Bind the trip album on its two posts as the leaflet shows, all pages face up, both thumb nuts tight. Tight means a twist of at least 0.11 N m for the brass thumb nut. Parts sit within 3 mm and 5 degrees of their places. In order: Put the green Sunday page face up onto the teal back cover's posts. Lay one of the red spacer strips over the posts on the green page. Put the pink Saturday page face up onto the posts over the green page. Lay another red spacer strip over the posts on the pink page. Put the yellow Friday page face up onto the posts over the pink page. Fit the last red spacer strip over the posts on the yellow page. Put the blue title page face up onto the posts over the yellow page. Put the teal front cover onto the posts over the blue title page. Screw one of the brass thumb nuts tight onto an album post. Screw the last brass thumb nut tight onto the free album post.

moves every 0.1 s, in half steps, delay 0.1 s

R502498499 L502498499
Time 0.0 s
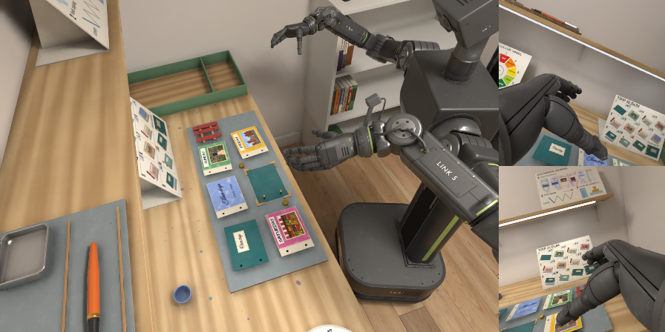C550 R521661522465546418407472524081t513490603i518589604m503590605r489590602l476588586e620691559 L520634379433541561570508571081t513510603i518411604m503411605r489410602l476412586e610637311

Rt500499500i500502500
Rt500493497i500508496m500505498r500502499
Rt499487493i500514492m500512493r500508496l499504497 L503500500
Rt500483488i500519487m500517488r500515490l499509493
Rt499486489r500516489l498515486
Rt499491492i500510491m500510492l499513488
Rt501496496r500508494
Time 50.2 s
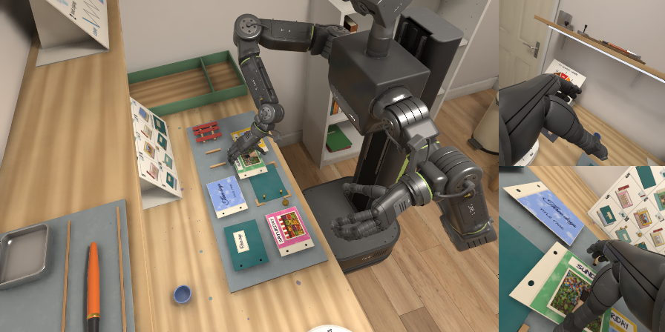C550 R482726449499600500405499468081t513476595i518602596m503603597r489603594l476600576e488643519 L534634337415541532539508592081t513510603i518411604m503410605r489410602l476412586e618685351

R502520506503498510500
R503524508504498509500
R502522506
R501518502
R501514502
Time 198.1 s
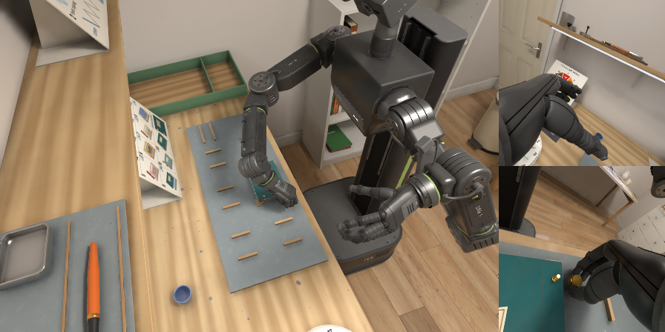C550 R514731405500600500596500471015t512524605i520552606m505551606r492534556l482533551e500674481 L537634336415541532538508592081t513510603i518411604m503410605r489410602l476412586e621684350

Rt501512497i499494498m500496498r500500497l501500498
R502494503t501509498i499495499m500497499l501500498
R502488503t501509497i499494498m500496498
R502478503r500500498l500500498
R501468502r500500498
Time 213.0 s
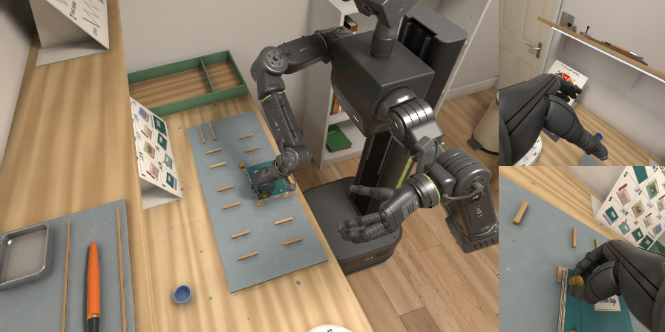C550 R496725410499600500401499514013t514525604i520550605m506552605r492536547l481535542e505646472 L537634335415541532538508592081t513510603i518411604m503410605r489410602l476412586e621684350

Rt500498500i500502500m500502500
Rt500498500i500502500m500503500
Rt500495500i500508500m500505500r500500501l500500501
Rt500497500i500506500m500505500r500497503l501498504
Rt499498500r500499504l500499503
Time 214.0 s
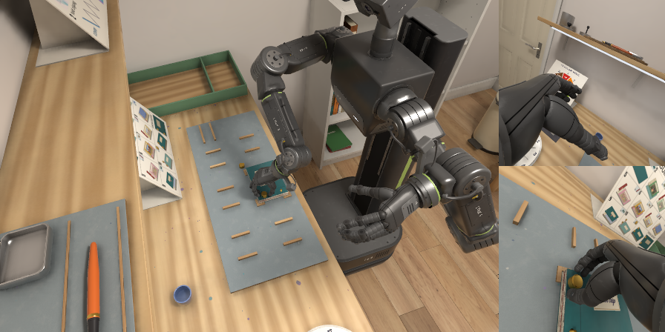C550 R496725410499600500401499514027t513519605i520559606m506559606r492533554l482533549e505646472 L537634336415541532538508592081t513510603i518411604m503410605r489410602l476412586e621684350

R502500503500458500500r500500501l500500501e475510533
R502500503500422500500e449538569
R501498504499392498500e434554603
R498498504499372498500
R500498503500366500500
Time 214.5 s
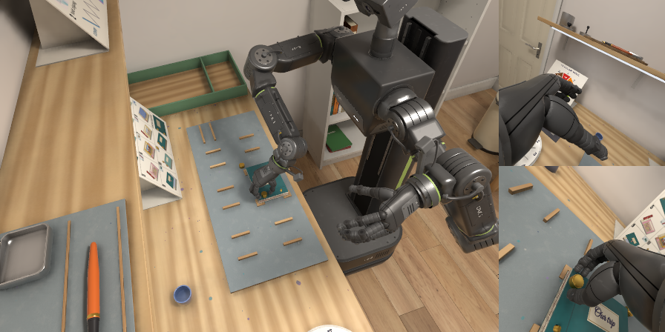C550 R496725410500600501406500466027t513519605i520559606m506559606r492533555l482533550e498650482 L537634336415541532538508592081t513510603i518411604m503410605r489410602l476412586e621684350

R502498503500364500500e471486583
R502498503500368500500e479490567
R501498504499380498500
R500498503496392498500e493496525
R497496500496402498500e494524522
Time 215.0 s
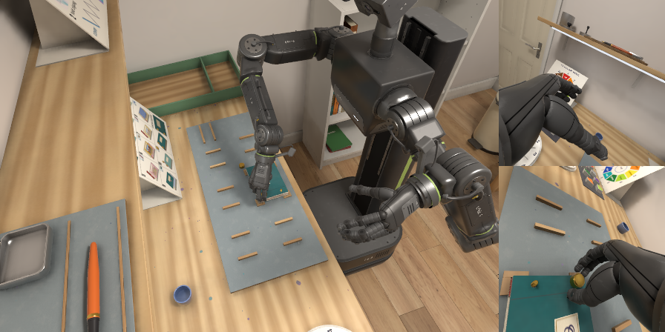C550 R497726411499600503475502403027t513519605i520559606m506559606r492533555l482533550e491650499 L537634336415541532538508592081t513510603i518411604m503410605r489410602l476412586e621684350

R498494497496404498500e492584523 Le498500497
R499496498499402498500
R500498503498392497500
R501498504498378497500
R504498502498368497500e534550414
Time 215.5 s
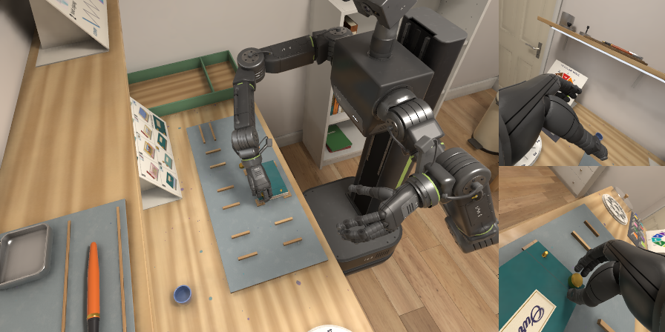C550 R496725410499600502547502412027t513519605i520559606m506559606r492533555l482533550e490664502 L537634336415541532538508592081t513510603i518411604m503410605r489410602l476412586e621685350

R506498501499364498500e547518381
R506498501499392498500e546490393
R504496502500436500500
R501496502
R500496503501492502500
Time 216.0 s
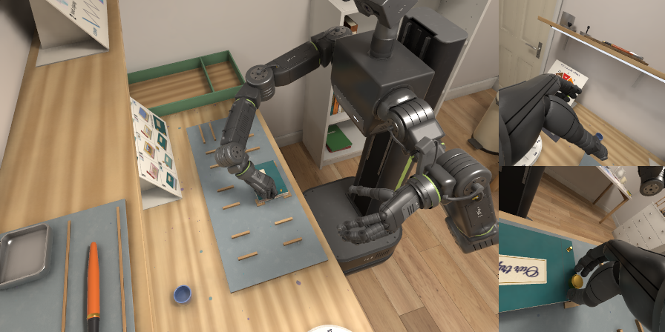C550 R496725410500600500595500469027t513519605i520559606m506559606r492533555l482533550e497669484 L537634335415541532538508592081t513510603i518411604m503410605r489410602l476412586e621685350

hold
hold
hold
Rt500504500i500495500m500496500
Rt500506500i500493500m500494500
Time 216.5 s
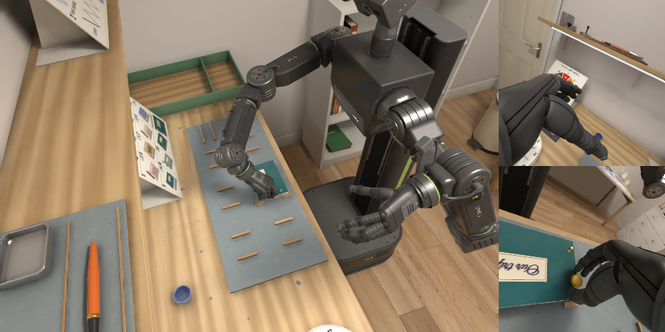C550 R496725410500600500596500471027t513519605i520559606m506559606r492533555l482533550e498668482 L537634335415541532538508592081t513510603i518411604m503410605r489410602l476412586e621685350

Rt500506500
Rt500505500i500493500m500494500
Rt500501500i500493500m500494500
Rt500503499i499497499m499498499
Rt500508498i499496498m499497498
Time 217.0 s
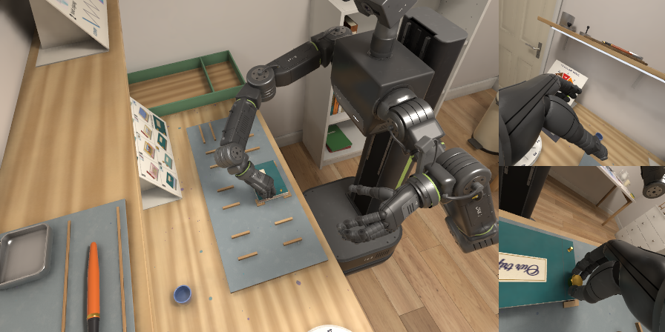C550 R496725410500600500596500471015t513524605i521551607m506553606r492533555l482533550e498668482 L537634336415541532538508592081t513510603i518411604m503410605r489410602l476412586e621685350

Rt501515495i498495497m499496497r500500498l500500498
R501500502500510500500t501516495i499493497m500494497l501500498
R501500502498546501500r500500497
R502498503498584501500i498492498l501500498e461484585
R501498504498612501500r500500498
R501498504497622500500r500500498l500500498e465448585
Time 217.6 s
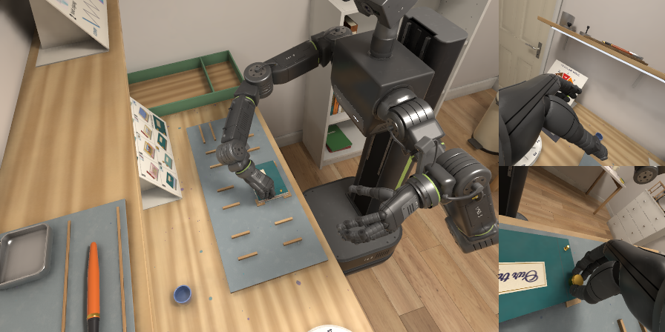C550 R496725410499600500591501458013t512526604i521551605m505552605r492533553l483533548e495667489 L537634335415541532538508592081t513510603i518411604m503410605r489410602l476412586e621685350

R502498503496620498500
R501498502496612498500t503513496m500493498r500500498l500500498e495392521
R504498502496594498500
R504498502497572500500
R502498503497558500500t504514496r500501498l500501499
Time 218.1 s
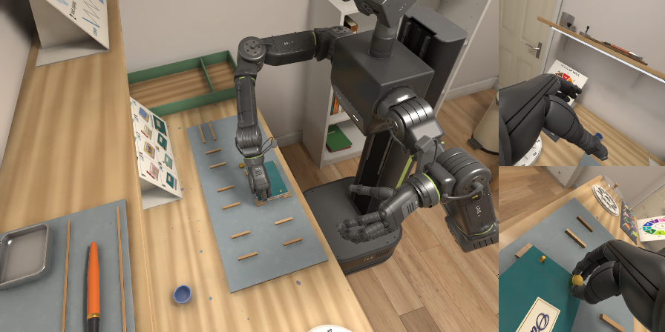C550 R496725410499600501520501402013t511526604i520550606m505552605r492533550l482533545e491649499 L537634336415541532538508592081t513510603i518411604m503410605r489410602l476412586e621685350

R501498504500550500500e553402434
R502498506502548499500
R504500505502566499500e479540523
R502500503497592500500e456602545
R498498501497614502500r499501499l500501499e467610519
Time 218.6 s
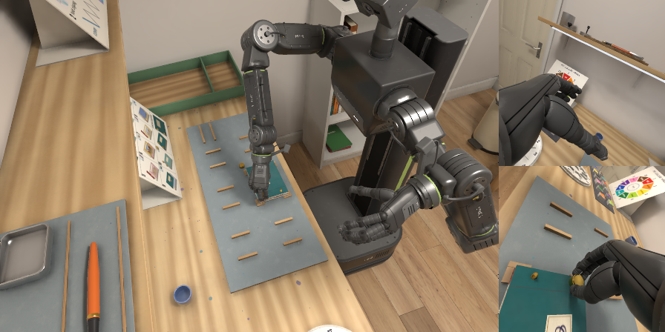C550 R497725410500600502480502402013t511526604i520550606m506553606r492534548l482534544e497634491 L538634335415541532538508592081t513510603i518411604m503410605r489410602l476412586e621684350

R497496502497626502500
R498496501497628502500
R501498502498628501500e522562432
R504498502500626500500e541516411
R504498505501624502500i499492497r500501500e568464389
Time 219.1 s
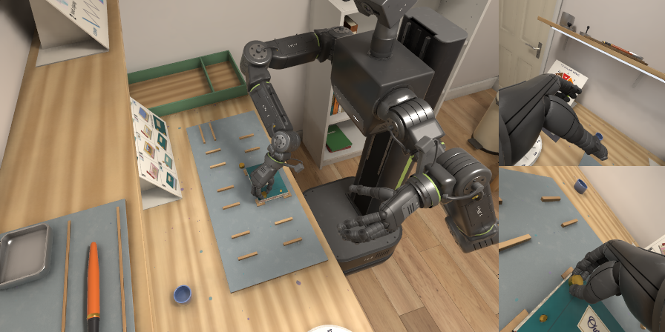C550 R496725410500600499411500454013t512526604i520551606m506552606r491535547l482535543e495652488 L538634335415541532538508592081t513510603i518411604m503410605r489410602l476412586e621685350

R502496503501596502500e568440403
R502496503502558503500
R502496503501524502500
hold
Rt503511497i498493498m499495498l500501500
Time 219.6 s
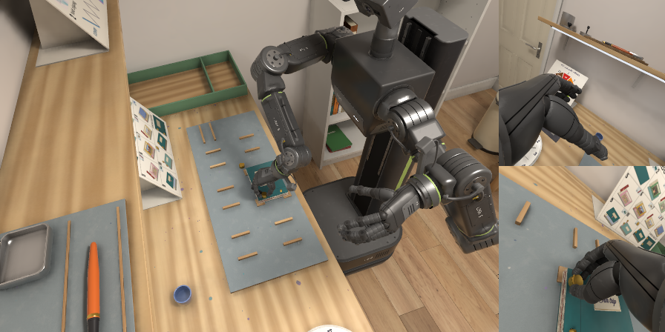C550 R496725410499600500401499513013t512526604i521551606m506552606r491536547l482535543e505646473 L538634335415541532538508592081t513510603i518411604m503410605r489410602l476412586e621684350

Rt503510498i498494498
R502498503t502506499i499496499m500497499
Rt500502500i500499500m501499500l500499500
Rt500500499i501500500m501501500
Rt500499500i500501500m500501500
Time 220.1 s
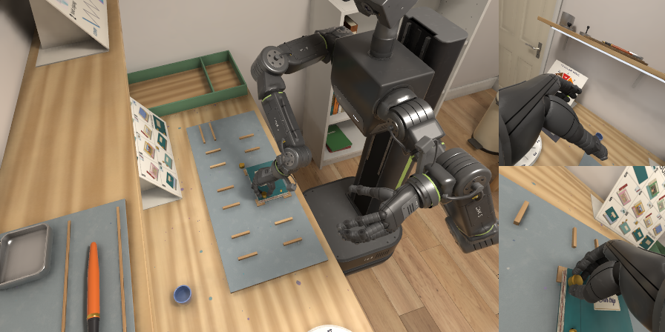C550 R496725410499600500401499514014t513525605i521551606m505552606r491536547l482535543e505646472 L537634335415541532538508592081t513510603i518411604m503410605r489410602l476412586e621684350

Rt500498499i500502499m500502499
Rt500498500i499503500m500503500
Rt500494500i500508500m500506500r500500501l501500501
Rt500496500i499507500r500499504l501498502
Ri499504500r500499503l501499504
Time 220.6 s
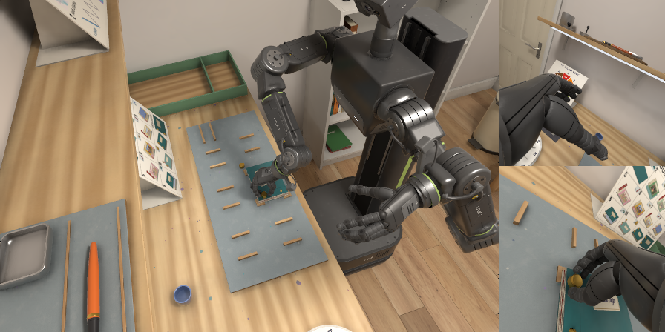C550 R496725410499600500401499514024t512521605i521557606m506558606r491536548l482534543e505646472 L537634336415541532538508592081t513510603i518411604m503410605r489410602l476412586e621684350

Rr500499505l500499503
R501498502500496500500i500499499m500500499r500499504
R501500502500482500500r500499504l500500503e491504511
R502500503500458500500r500500502e473514534
R502500503502422499500r500500502e449538569
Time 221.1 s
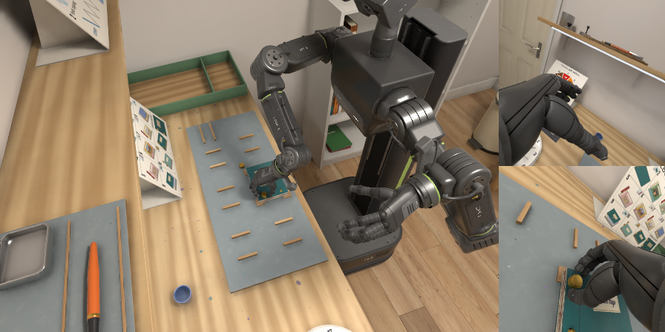C550 R496725410499600500400499508027t512519604i520559605m505559605r492534554l482533548e504646473 L537634335415541532538508592081t513510603i518411604m503410605r489410602l476412586e621684350

R500498503499392498500r500500501l500500501e435548602
R498500504500374500500
R500498503498366501500
R502498503500364500500l501500501
R502498503499366498500e479490570
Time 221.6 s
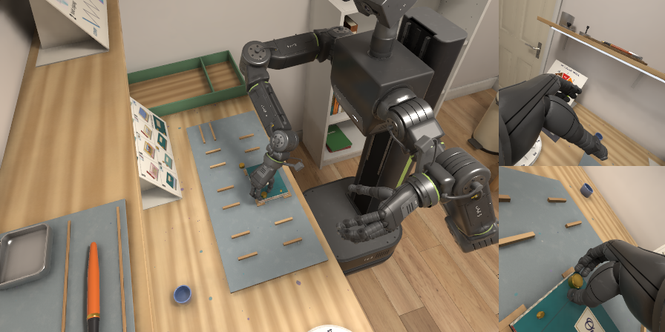C550 R496726410500600501427500432027t512519604i520559605m506559605r492534556l482533549e494651491 L537634336415541532538508592081t513510603i518411604m503410605r489410602l476412586e621685350

R502498503499380498500e487494547
R500496503497392500500
R498496501497402500500e493526518
R496494498497404500500e492578523
R499496498498402497500e497616512
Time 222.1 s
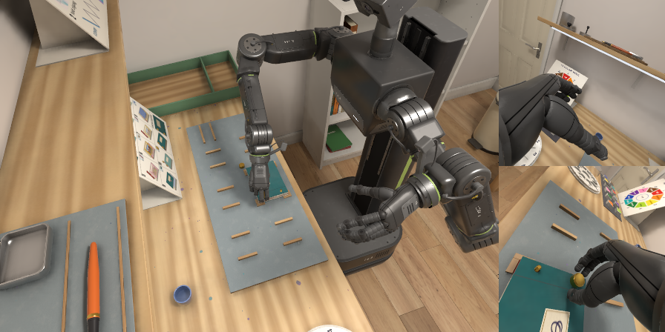C550 R496726410498600502503502400027t512519604i520559605m506559605r492534556l482533550e491650501 L537634335415541532538508592081t513510603i518411604m503410605r489410602l476412586e621685350

R500498503499392496500
R502500503499378496500
R504500502498368497500e533544409
R506498501498364497500
R504496502499392498500e544488391
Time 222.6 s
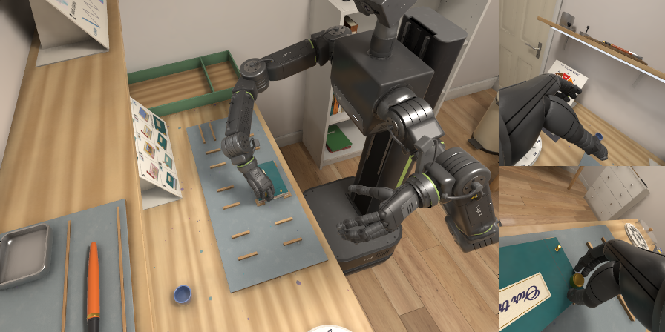C550 R496726410499600501578501437027t512519604i520559605m506560605r492534556l482533550e493670496 L537634336415541532538508592081t513510603i518411604m503410605r489410602l476412586e621685350

R504496502500436500500
hold
R500496503500492503500
hold
hold
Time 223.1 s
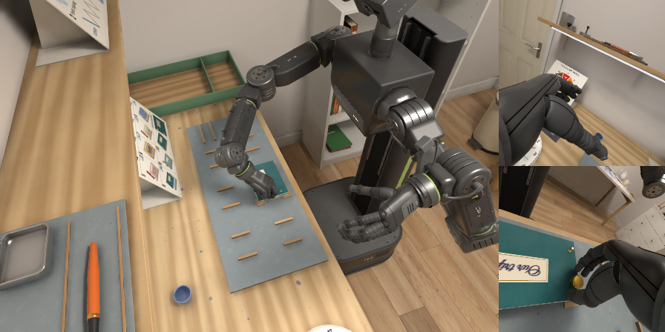C550 R496725410500600500596500471027t512519604i520559605m506560605r492534556l482533550e498668482 L537634336415541532538508592081t513510603i518411604m503410605r489410602l476412586e621684350

hold
Rt500503500i500498500m500497500
Rt500505500i500496500m500496500
Rm500496500
Rt500504500i500496500m500496500
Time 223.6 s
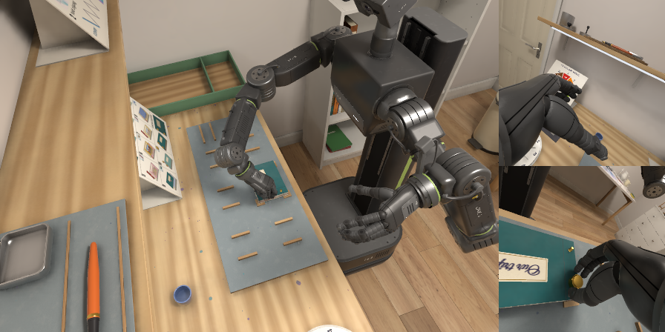C550 R496725410500600500596500471021t513522604i520556605m505557605r492534556l482533550e498668482 L537634336415541532538508592081t513510603i518411604m503410605r489410602l476412586e621685350

Rt500504500i500496500m500496500
Rt500504500m500496500
Rt500499500i500496500m500500501
Rt500502499i499500500m500499500
Rt501508498i499498500m500497499r500500499l500500499
Rt501513496i499496498m499494497r500500497l500500498
R502500503500510500500t501510498i499496499m500496498
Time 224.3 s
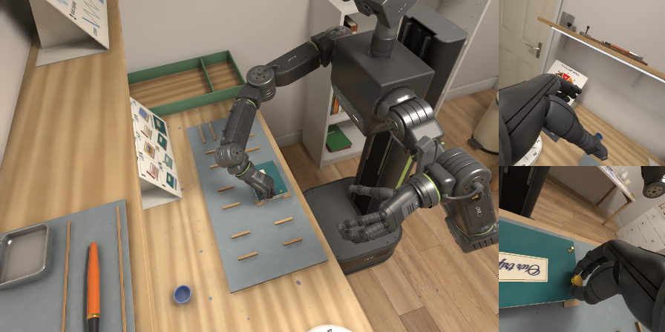C550 R496725410499600500596500471016t513525604i520553605m506553606r492534556l482533550e498668482 L537634336415541532538508592081t513510603i518411604m503410605r489410602l476412586e621685350

R502500503500546500500t501510497m500495498l501500498
R502500503500584500500r500500498l501500498e462484577
R502498503498612501500r500500498
R502498503497622500500t501511497i499495498r500500498l500500498e465444585
R501498502496620498500t501512497i499494498m499494498r500500498l500500498
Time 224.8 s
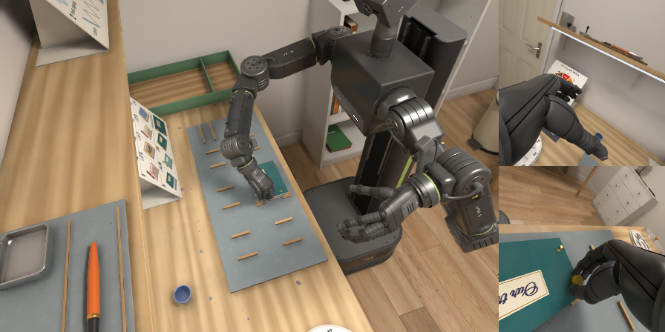C550 R496725410498600501571502430014t512526604i520552605m506553605r492534552l483533547e493666493 L537634336415541532538508592081t513510603i518411604m503410605r489410602l476412586e621685350

R501498502496612498500t501513496r500500498
R501498502496594498500r500500498l500500498e513378488
R504498502497572500500i499494498r500501498l500501498
R501498502497558500500e549380432
R501498504499550498500e553402434
